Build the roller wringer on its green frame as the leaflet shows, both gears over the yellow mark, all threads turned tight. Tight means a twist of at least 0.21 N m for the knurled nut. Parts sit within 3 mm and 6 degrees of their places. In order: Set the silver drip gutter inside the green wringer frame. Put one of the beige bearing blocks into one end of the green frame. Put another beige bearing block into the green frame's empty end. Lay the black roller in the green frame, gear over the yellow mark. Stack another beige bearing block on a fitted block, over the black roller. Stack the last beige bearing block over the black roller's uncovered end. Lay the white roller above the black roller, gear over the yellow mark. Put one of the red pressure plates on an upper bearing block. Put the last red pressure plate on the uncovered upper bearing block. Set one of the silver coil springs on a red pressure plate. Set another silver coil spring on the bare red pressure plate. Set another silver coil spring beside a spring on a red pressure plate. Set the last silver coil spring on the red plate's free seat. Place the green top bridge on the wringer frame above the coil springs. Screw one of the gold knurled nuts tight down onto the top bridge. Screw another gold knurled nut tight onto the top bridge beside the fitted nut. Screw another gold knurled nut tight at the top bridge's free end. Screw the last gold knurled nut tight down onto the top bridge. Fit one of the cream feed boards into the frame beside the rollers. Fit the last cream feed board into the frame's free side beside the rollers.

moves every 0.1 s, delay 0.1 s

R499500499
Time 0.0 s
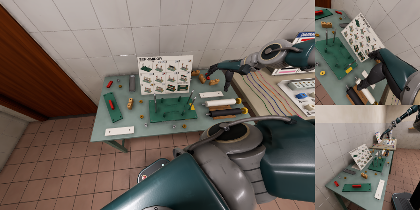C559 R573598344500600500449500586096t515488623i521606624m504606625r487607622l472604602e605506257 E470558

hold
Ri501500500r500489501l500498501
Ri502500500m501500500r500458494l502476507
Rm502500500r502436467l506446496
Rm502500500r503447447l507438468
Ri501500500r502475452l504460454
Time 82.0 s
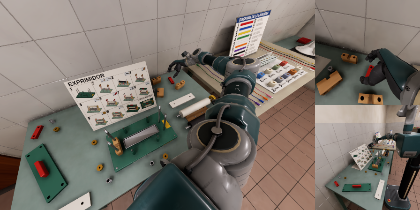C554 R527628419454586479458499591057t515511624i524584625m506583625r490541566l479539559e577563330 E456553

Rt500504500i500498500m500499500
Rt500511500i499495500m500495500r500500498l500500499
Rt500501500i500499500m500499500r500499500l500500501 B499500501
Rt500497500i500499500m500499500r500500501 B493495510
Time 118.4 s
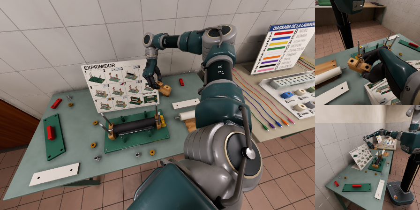C554 R495601354541586469440500420019t515527625i524561626m506560626r490542556l478541552e550543342 E456553

R442497465500517501500e488506504
R443497465500517501500e489505503
R444496465500517501500e486501503
R444494464500517501500e485502503
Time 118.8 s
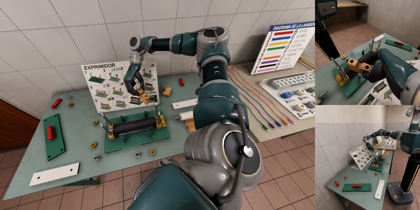C554 R471600339532586460423500437018t514527624i524560626m506560626r490543556l478542551e544544344 E456553

R445490463500517501500
R448487463500516501500
R452484464500514501500
R459485468500512501500e483489500
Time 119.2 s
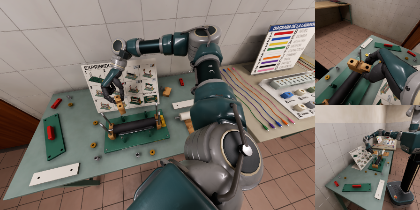C554 R448595324522586454410500456018t514527624i524560626m506560626r490543556l478542551e536542345 E456553

R467488474500510501500e485488499
R478494481500508501500
R488503489
R495506495500502501500
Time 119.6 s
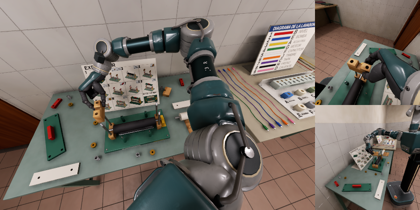C554 R436592314516586451405499468018t514527624i524560626m506560626r490543556l478542551e531539345 E456553

hold
hold
hold
R500504498500501500500
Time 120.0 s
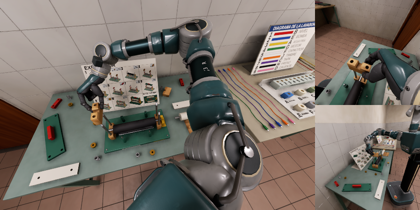C554 R435593313515586451405498469018t514527624i524560626m506560626r490543556l478542551e531540345 E456553

R500509498500503499500
R500512499
R500512499
R500513499
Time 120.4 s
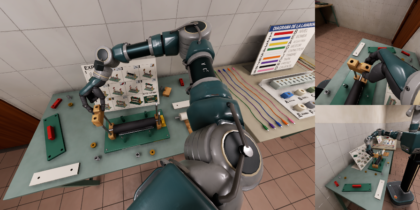C554 R435597313514586450404499471018t514527624i524560626m506560626r490543556l478542551e531542345 E456553

R500513498
R500515498e496505501
R500519499501500500500
R500527499
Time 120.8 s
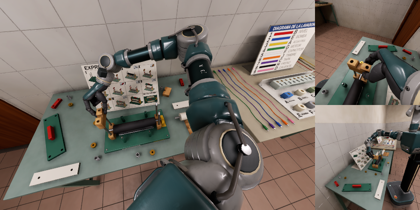C554 R435606314514586451404499471018t514527624i524560626m506560626r490543556l478542551e530545345 E456553

R500534498
R500536498e493516501
R500533499
R500526499
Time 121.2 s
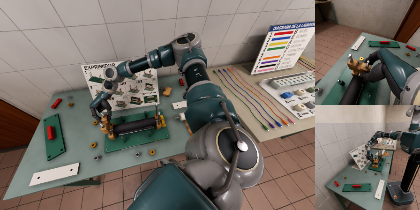C554 R435619313514586451404499471018t514527624i524560626m506560626r490543556l478542551e527551346 E456553

R500519499
R500513499
R500509498
R500504498
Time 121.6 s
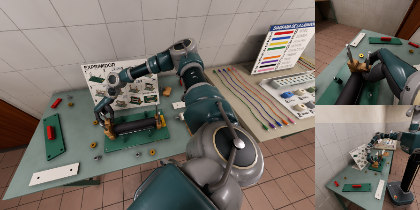C554 R435626313514586451404499471018t514526624i524560626m506560626r490543556l478542551e526555346 E456553

hold
hold
R500498500t502518495i499491497m500491496
R499495501t501506499i500497499m500497499
R498485506t500499500i500501500m500501500
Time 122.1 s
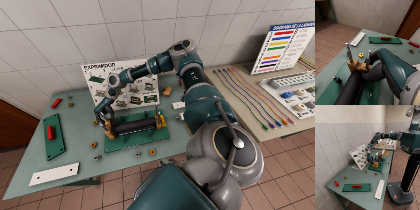C554 R435626314514586451404499471019t514526625i524561626m506560626r490543556l478542551e526555346 E456553

R496474513t500499500i499501500
R498461519501503500500t499499500i499502500m500502500e508479499
R504452522501508500500t499498500i500502500m500502500e518472498
R516453524503516500500t500495500i500507500m500508500r500499502l500499501
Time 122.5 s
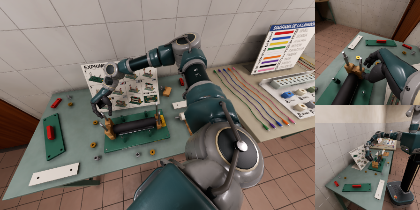C554 R435610321511586451403499477023t514524625i523563626m506562626r490543556l478542551e531546345 E456553

R527461527504524500500t500491500i500512500m500513500r500498506l501497503
R534471528505529500500t501487499i500516499m500517499r500499504l501497504
R535478527505531500500t501485499i500518499m500518499r500497504l500499504e559492484
R534481526505532499500t501483500i500518500m500518500r500499505l500500503e556502482
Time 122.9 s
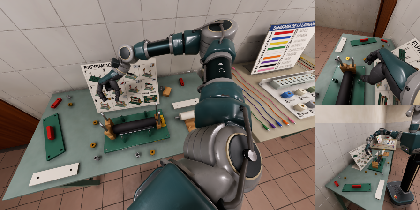C554 R447597334491590456402499517053t515512624i524579625m506579625r490541560l478539555e555539340 E456553

R533481525505531498500t500482500i500518500m500518500l500500502e550508481
R530483524505529498500t500486500m500515500l500500502e539514483
R527485521504526498500t500493500i500509500r500500502
R521492516503521498500l500500502
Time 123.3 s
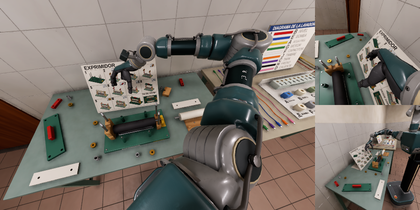C554 R459590346477592470418498557090t515493624i524597625m506599626r490540565l478540557e572544333 E456553

R515498510502516498500r500500501
R509503505501511498500l501499502
R505504501501506498500
R502503499501503499500
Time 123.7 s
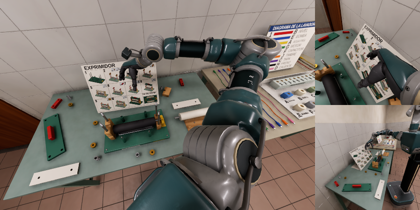C554 R464591350474593476429499571091t515493625i524600625m506600625r490540566l479539559e576546331 E456553

hold
hold
hold
B493497500
B482491500
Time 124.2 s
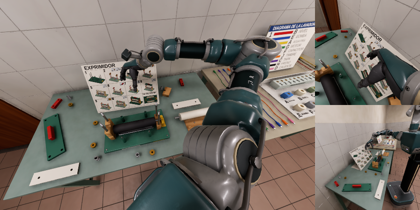C554 R464591350474594477430498572091t515493625i524600625m506600625r490540566l479539559e577547330 E456553

B469485500
B458480499
B450476498
B446473499
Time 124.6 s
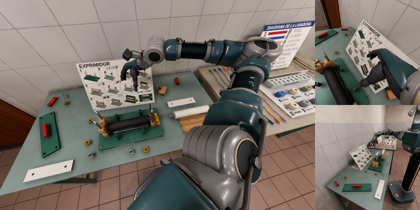C554 R465591349474594477430498572091t515493625i524600625m506600625r490540566l479539559e581547329 E456553

B445472499
B447474500
B453477499
B461481499
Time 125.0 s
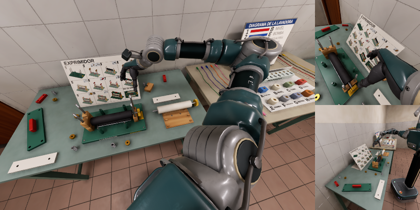C554 R464591350473593477430498572091t515493625i524600625m506600625r490540566l479539559e575547331 E456553

B471486500
B482491500
hold
hold
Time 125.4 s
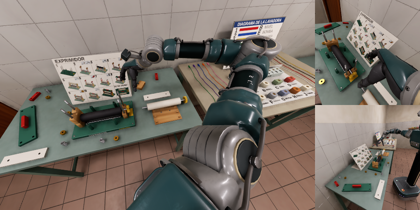C554 R463591350473594477430498572091t515493625i524600625m506600625r490540566l479539559e575546332 E456553

hold
hold
hold
hold
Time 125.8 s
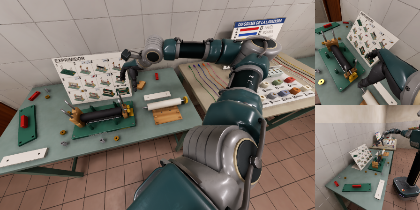C554 R464591350474594477430498572091t515493625i524600625m506600625r490540566l479539559e577547331 E456553

hold
hold
hold
E505499
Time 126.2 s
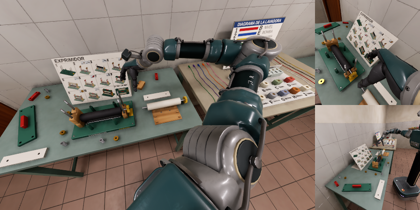C554 R464591350474594477430498572091t515493625i524600625m506600625r490540566l479539559e576547331 E456553

E525494
E555487
E586480
E602476
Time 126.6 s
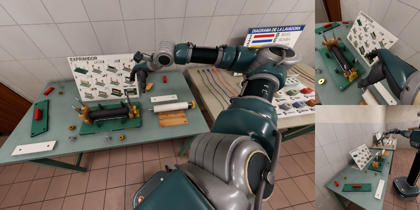C552 R487592354470594482445498583091t515493625i524600625m506600625r490540566l479539559e593547315 E467551

E598477
E574483
hold
hold
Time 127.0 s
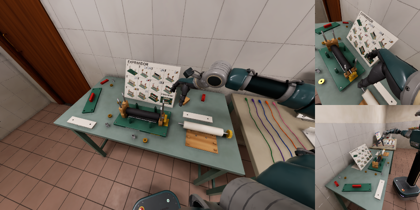C547 R531593350465594494478498598091t515493625i524600625m506600625r490540566l479539559e617549275 E488546

hold
hold
hold
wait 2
R505506506500505499500
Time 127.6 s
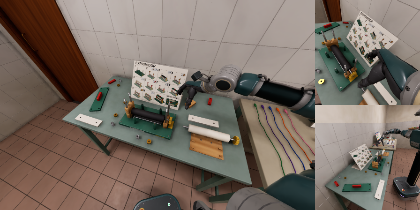C547 R533594350465594494479498598091t515493625i524600625m506600625r490540566l479539559e618549274 E489546

R512514515501512498500
R519523525500518497500
R524529531500522496500
R527533535500525495500
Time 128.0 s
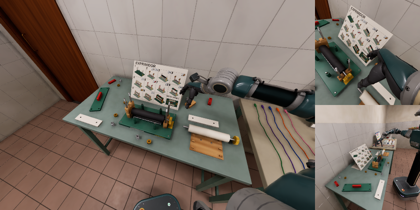C547 R539601359468595501499499600091t515493625i524600625m506600625r490540566l479539559e616549278 E489546

R527533536500526495500
R527533537500527495500
R527533537499527496500
R528533537499526496500
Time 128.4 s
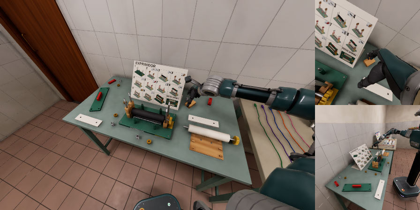C547 R551616375476596511537499593091t515493625i524600625m506600625r490540566l479539559e608549290 E489546

R528532536499525495500
R525529533498524496500
R520525529498521497500
R515522522499516497500
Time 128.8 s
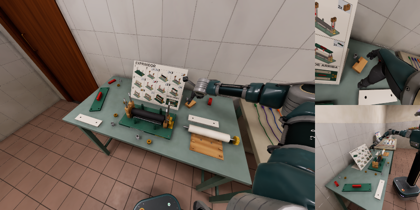C547 R563630391485598514567499574091t515493625i524600625m506600625r490540566l479539559e597552303 E489546

R510519515500511498500
R504514508500506499500
R500509503
R499504500
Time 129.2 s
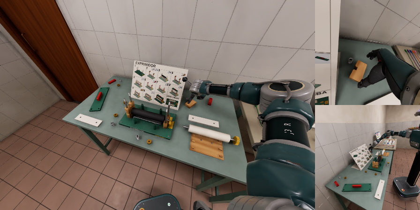C547 R567638397489598515577499564091t515493625i524600625m506600625r490540566l479539559e591556307 E489546

hold
hold
R498510499
R497520500
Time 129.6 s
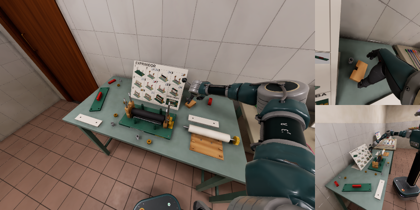C547 R567640397490598515577498564091t515493625i524600625m506600625r490540566l479539559e591557308 E489546

R497522500
R497517501e491508506
R498512500e492506506
R498507500e494504504
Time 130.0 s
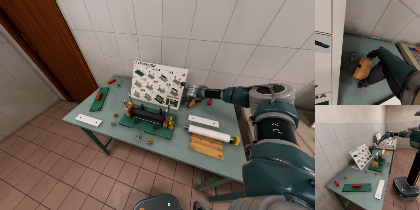C547 R566648398490598515577498564091t515493625i524600625m506600625r490540566l479539559e588561310 E489546

R499502499
hold
hold
hold
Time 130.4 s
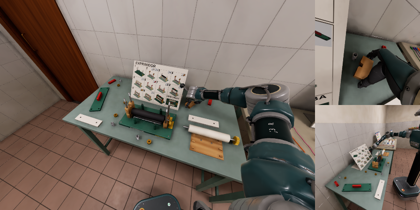C547 R566649398490598515577498564091t515493625i524600625m506600625r490540566l479539559e587561311 E489546

R499500499t500502500i500498500m500498500
Rt500504500i500495500m500495500
R499500499
Rt500504500i500496500m500495500
Rt500504500i500496500m500495500
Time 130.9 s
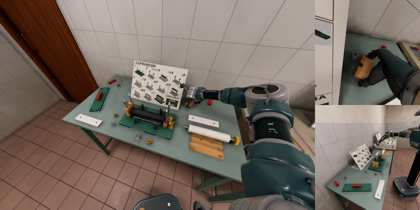C547 R566650398490598515577498564079t515499625i523594626m506594625r490540566l479539559e587561311 E489546

Ri500496500m500495500
Rt500503500i500496500m500495500
Ri500499500m500499500
R499498499t500512501i500496501m500496500r500501498l500501498
R499497499t501521501i500492501m500492500r500500497l501500497
R499493499t501523500i499490500m500490499
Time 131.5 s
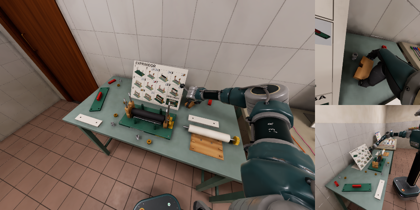C547 R566649398490598515577498564076t515501625i524592626m506592626r490540565l479539558e587561311 E489546

R500490499i499489500m500488499r500500497l501500497
R500491499r500500497
R499494498l500500498
Rr500500497l500500498
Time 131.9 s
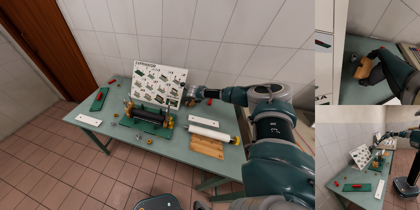C547 R566646398490598515577498564075t515502625i523592625m506591626r491540561l479539555e588559310 E489546

R499498499
Rm500489499r500500497l500501498
hold
R500499498500499500500
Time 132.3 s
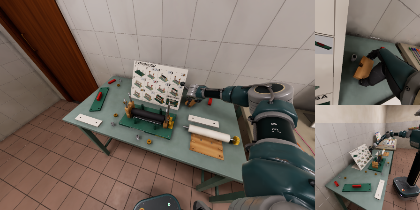C547 R566646398490598515577498564075t515502625i523592625m506591626r491540558l479540552e588559310 E489546

R503499496500494500500t500521500r499501499l500501499
R508499494500488500500
R514499491500480500500
R518499489500474500500r500501499l500501499
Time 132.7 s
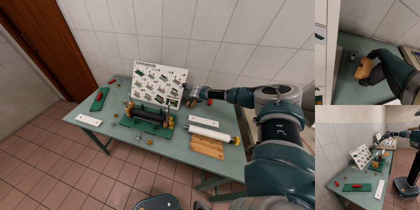C547 R570646395487598512560498580075t515502625i523592625m506591626r490541557l478541552e594559305 E489546

R520498488500472500500e527503475
R519499488500472500500e522501478
R517499489500474500500r500502499e517501481
R513499491501478500500e512503486
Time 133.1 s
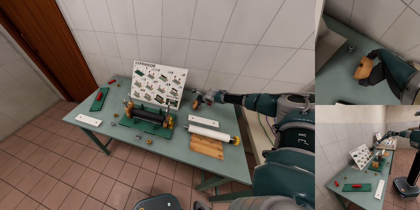C547 R578646391483598506524498597075t515502625i523592625m506591626r490542556l478542551e604559296 E489546

R510502492500483500500e507506492
R508504495500488500500e503506496
R504506496500493500500e500503499
R500506497
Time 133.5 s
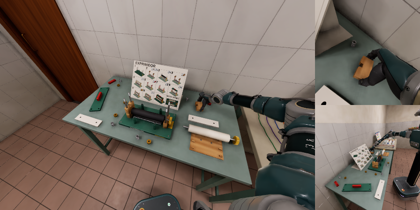C547 R581648390482598504509498600075t515502625i523592625m506591626r490543556l478542551e606561293 E489546

R498504498
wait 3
Rt500511501i500495501m500494500
Rt500501500i500499500m500499500
Rt500499500i500501500m500501500
Rt500499500i500502500m500502500
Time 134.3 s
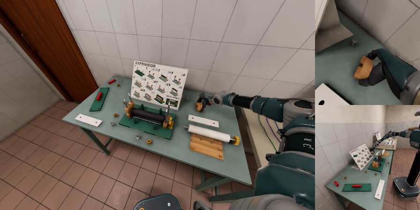C547 R581649390482598503509498600080t515499625i524594626m506594626r490543556l478542551e606561294 E489546

Rt500499500i500503500m500503500
Rt500498500i500503500m500503500
Rt500493500i500506500m500508500r500499504l500499503
Rt500494500i500506500
Rr500498507l501498506
hold
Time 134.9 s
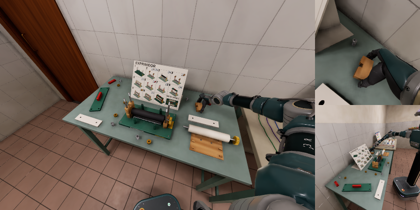C547 R581649390482598503509498600093t515493624i524600626m506601626r490542559l478541554e606561294 E489546

Rr500500504l500500503
R499498498r500500502l500500502
R498498498500500497500r500500502l500500502
R497498498500500493500
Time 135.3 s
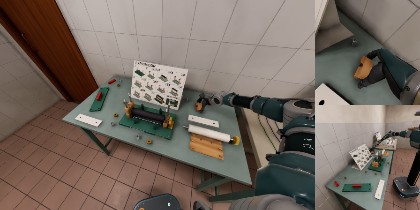C547 R581649390483598503509498600093t515493624i524601626m506602626r490541564l478540558e606561294 E489546

R495499499499500489500
R494498499498500484500r500499501
R494499499497500479500
R494499499497500476500e485502516
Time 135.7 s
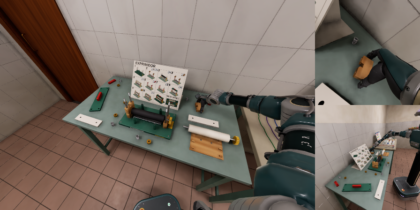C547 R580649390502600501509499600093t515493624i524601626m506602626r490540566l479540559e602559297 E489546

R494500500497500475500e482505518
R494501499496500475500
R494501500496500474500
R494501500497500474500
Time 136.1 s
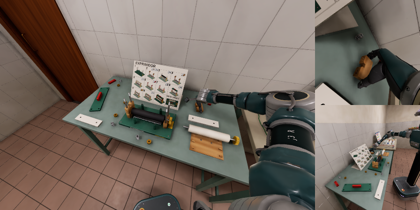C547 R580649390538592496509500600093t515493624i524601626m506602626r490540566l479540559e594561306 E489546

R495502499497500476500e474514519
R496503499497500478500e475513515
R497502499498500484500
R497500499499500492500
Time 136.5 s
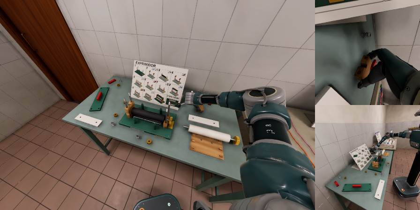C547 R579650390567574493509501600093t515493624i524601626m506602626r490540566l479540559e583565313 E489546

hold
hold
hold
hold
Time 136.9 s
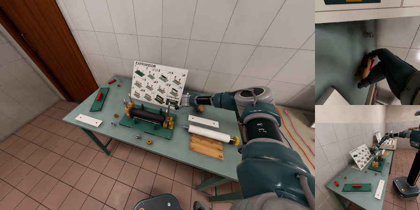C547 R579651390570571492509502600093t515493624i524601626m506602626r490540566l479540559e583566313 E489546

Rt500504500i500495500m500496500
hold
Rt500504500m500496500
Rt500503500i500497500m500496500
Rt500504500i500496500m500496500
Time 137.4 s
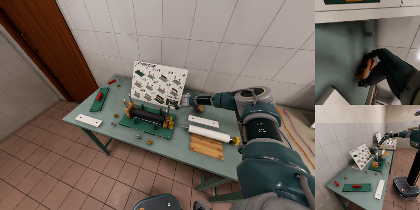C547 R579650390570571492509502600084t515498625i524596626m506597626r490540566l479540559e583566313 E489546

Ri500496500m500496500
Rt500503500i500496500m500495500
Rt500499500i500501500
Rm500495500
Rt500505500i500498500m500499499
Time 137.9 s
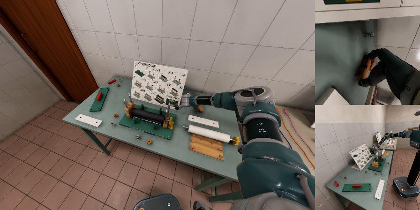C547 R579650390570571492509502600079t515499624i524593626m506592626r490540566l479540559e583565313 E489546

Rt501516501i500492501m500495500r500501498l500500498
Rt501525500i499488500m500491499r500500497
Rt501524500i499488500m500489499l501500497
Rt501524499i499487500m500488499r500500497
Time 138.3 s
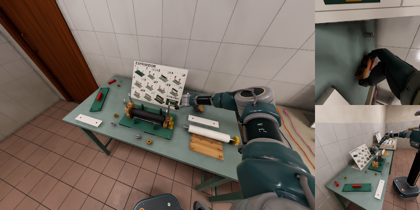C547 R579650390570571492509502600075t515502625i524592626m506592625r490540564l478540557e583566313 E489546

Rm500488499r500500497l501501498
Rr500500497l500500498
Rr500500497l500500498
hold
Rr500501497l500501498
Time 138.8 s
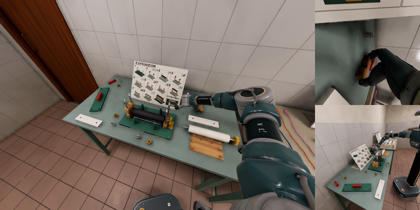C547 R579650390570571492509502600074t515502625i524591625m506591625r491540559l479540554e583565313 E489546

R500498499
R500493499
R499486498t500524499r499501499l500501498
R499483498
R499486499
